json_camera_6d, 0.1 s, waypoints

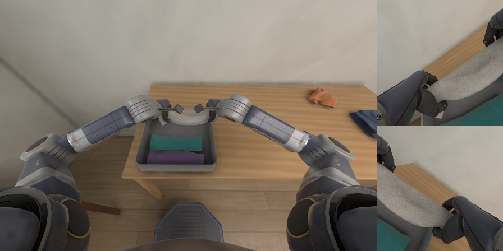R 98 -42 599, -9 51 86, -4 -86 50, 30, tips 15 27 124, 21 70 125, 4 72 125, -13 66 121, -28 68 110. L -97 -41 599, 10 50 86, -4 87 -50, 25, tips 16 -28 124, 21 -68 126, 4 -68 125, -12 -62 122, -28 -63 109. Base. Head 0 52. Camera 1423, 0 -62 -79
{"right": {"position": [0.098, -0.042, 0.599], "rotation": [-0.995, -0.011, -0.101, -0.042, -0.863, 0.504], "gripper": 0.030, "thumb": [0.015, 0.027, 0.124], "index": [0.021, 0.070, 0.125], "middle": [0.004, 0.072, 0.125], "ring": [-0.013, 0.066, 0.121], "little": [-0.028, 0.068, 0.110]}, "left": {"position": [-0.097, -0.041, 0.599], "rotation": [0.995, -0.012, -0.103, -0.041, 0.866, -0.498], "gripper": 0.025, "thumb": [0.016, -0.028, 0.124], "index": [0.021, -0.068, 0.126], "middle": [0.004, -0.068, 0.125], "ring": [-0.012, -0.062, 0.122], "little": [-0.028, -0.063, 0.109]}, "base": [0.000, 0.000, 0.000], "head": [-0.001, 0.902]}

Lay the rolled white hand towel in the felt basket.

{"right": {"position": [0.100, -0.042, 0.600], "rotation": [-0.995, -0.013, -0.104, -0.042, -0.860, 0.509], "gripper": 0.029, "thumb": [0.015, 0.028, 0.124], "index": [0.021, 0.070, 0.125], "middle": [0.004, 0.072, 0.125], "ring": [-0.013, 0.066, 0.121], "little": [-0.028, 0.068, 0.110]}, "left": {"position": [-0.096, -0.041, 0.599], "rotation": [0.995, -0.010, -0.096, -0.041, 0.860, -0.508], "gripper": 0.022, "thumb": [0.015, -0.030, 0.124], "index": [0.021, -0.067, 0.126], "middle": [0.004, -0.067, 0.126], "ring": [-0.013, -0.062, 0.122], "little": [-0.027, -0.063, 0.109]}, "base": [0.000, 0.055, 0.002], "head": [0.000, 0.902]}
